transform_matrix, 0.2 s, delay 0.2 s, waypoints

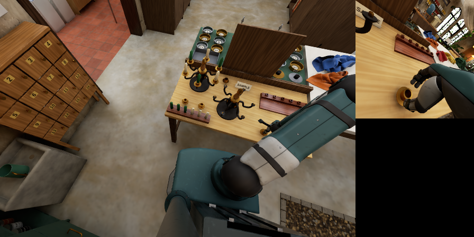R 413 -329 55, -1 1 -100, 71 -71 -1, 40, tips 15 19 124, 24 74 125, 7 75 125. Base. Camera 1 183 886, 43 8 -90, 17 -98 0
matrix: 0.706 0.708 -0.006 0.413 0.708 -0.706 0.010 -0.329 0.002 -0.011 -1.000 0.055; gripper: 0.040; thumb: 0.015 0.019 0.124; index: 0.024 0.074 0.125; middle: 0.007 0.075 0.125
base: 0.000 0.000 0.000

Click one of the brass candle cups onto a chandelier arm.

matrix: 0.705 0.709 -0.006 0.413 0.709 -0.705 0.007 -0.329 0.001 -0.009 -1.000 0.051; index: 0.024 0.074 0.126
